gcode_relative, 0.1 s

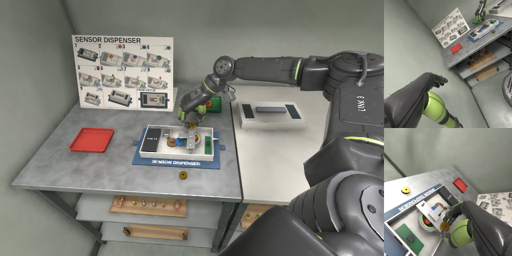R 478 -334 876, 1 0 -100, 45 89 1, 19, tips 16 30 124, 24 64 125, 6 63 126, -10 43 56, -22 42 51. L 268 414 1075, 0 0 -100, -85 53 0, 96, tips 15 12 123, 21 -106 124, 4 -106 125, -13 -107 122, -28 -104 102. Base. Head -36 45. Camera 86 -48 1339, 57 -41 -71, -59 -81 0

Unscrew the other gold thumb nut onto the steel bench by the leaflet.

T1 G91 G1 X-0.4 Y0.3 Z-0.4 A-0.2 B0.1 C11.2 S3.6
